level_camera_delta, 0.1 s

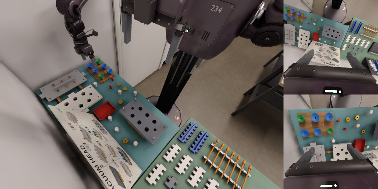R -261 561 589, 11 99 -10, 72 -15 -68, 110. L 33 197 273, 0 100 0, 85 0 -53, 110. Base. Camera 740, 8 83 55, 100 -9 0

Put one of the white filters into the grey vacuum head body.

R508515482503493503500 L500500500 B500500500
